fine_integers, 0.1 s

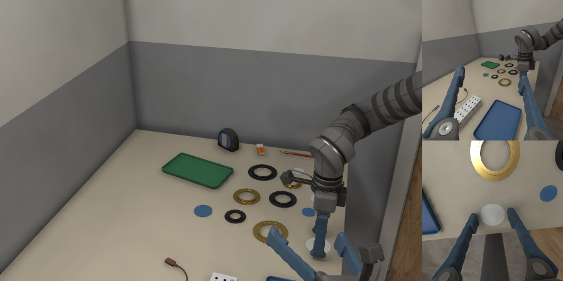R 374 -120 23, 0 0 -100, -17 -99 0, 68. L 445 118 227, 34 -94 -7, -90 -31 -29, 124. Camera 561 740 773, 7 -87 -49, -100 -7 -1
37433,-12025,2294,31295,-2711,60,6827,44489,11786,22679,14057,-13350,16197,12400

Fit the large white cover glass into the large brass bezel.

37474,-11990,1679,31113,-4304,62,6879,44493,11789,22675,14058,-13350,16197,12400
